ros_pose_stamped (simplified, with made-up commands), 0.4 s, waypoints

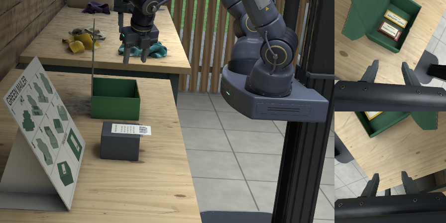R 537 -219 251, -4 -10 -99, 93 -38 0, 50. L 531 202 233, 7 -43 -90, -92 -39 11, 52. Base. Camera 645 1949 637, -13 -94 -31, -99 10 9
right_pose: {position: {x: 0.5365, y: -0.2187, z: 0.2506}, orientation: {x: 0.829, y: 0.556, z: -0.045, w: 0.031}}
right_gripper: {position: 0.0502}
left_pose: {position: {x: 0.5313, y: 0.2019, z: 0.2331}, orientation: {x: 0.819, y: -0.529, z: 0.148, w: 0.164}}
left_gripper: {position: 0.0522}
base: {forward: 0.0000, left: 0.0000, turn_left: 0.000}

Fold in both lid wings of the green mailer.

right_pose: {position: {x: 0.6684, y: -0.1679, z: 0.2505}, orientation: {x: 0.707, y: 0.704, z: -0.057, w: 0.042}}
left_pose: {position: {x: 0.6674, y: 0.2111, z: 0.2320}, orientation: {x: 0.680, y: -0.675, z: 0.194, w: 0.211}}
left_gripper: {position: 0.0492}
base: {forward: -0.0001, left: 0.0000, turn_left: 0.000}
